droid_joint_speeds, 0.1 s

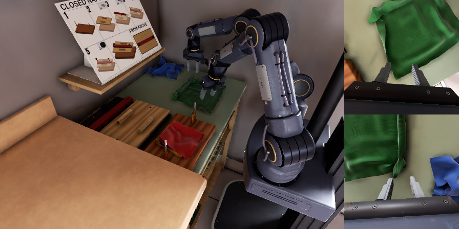R joints -11 51 -42 62 9 69 -111, 591 -350 74, -1 -7 -100, 100 2 -1, 40. L joints -51 45 -9 96 -18 37 22, 424 -124 77, 24 -16 -96, -57 -82 0, 51. Torso joints 438. Base. Camera 161 797 680, 35 -71 -61, -89 -45 1

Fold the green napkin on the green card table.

[-0.31, -0.44, -0.18, 0.84, -0.07, -0.40, 0.33, 0.63, 0.14, 0.03, 0.14, -0.07, 0.04, 0.21, -0.24, 0.56, 0.001, 0.000, 0.000, 0.00]
